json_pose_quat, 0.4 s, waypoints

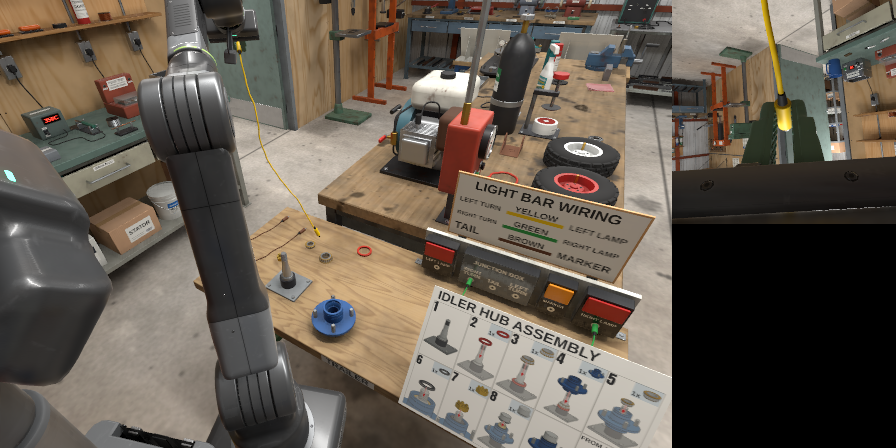R 688 228 674, 77 31 -56, -37 93 1, 11. Base. Camera -212 -215 852, 77 19 -61, 21 -98 -4
{"arm": {"position": [0.688, 0.228, 0.674], "rotation": [0.459, -0.164, 0.868, 0.090], "gripper": 0.011}, "base": [0.000, 0.000, 0.000]}

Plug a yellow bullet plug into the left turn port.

{"arm": {"position": [0.689, 0.229, 0.675], "rotation": [0.461, -0.164, 0.868, 0.088], "gripper": 0.000}}
